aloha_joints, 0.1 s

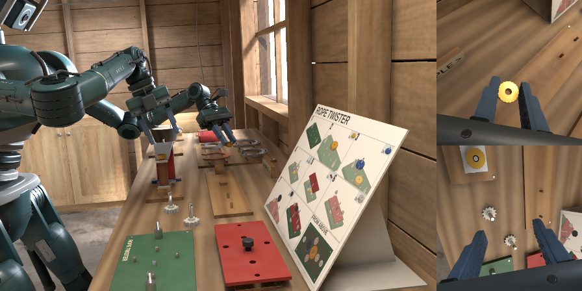R joints 82 21 -74 104 68 -98 150, 469 -21 205, 31 7 -95, 90 31 32, 60. L joints 42 30 -20 82 61 -76 151, 621 217 136, 49 -49 -72, -71 -70 0, 25. Torso joints 441. Base. Camera 726 -1057 381, -11 97 -20, 99 10 -6
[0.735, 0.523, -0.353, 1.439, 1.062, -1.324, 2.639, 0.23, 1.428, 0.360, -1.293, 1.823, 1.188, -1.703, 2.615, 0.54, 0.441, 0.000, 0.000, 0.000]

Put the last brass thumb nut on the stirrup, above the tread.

[0.652, 0.613, -0.292, 1.617, 1.210, -1.441, 2.576, 0.00, 1.402, 0.563, -1.258, 1.975, 1.074, -1.627, 2.598, 0.54, 0.441, 0.000, 0.000, 0.000]
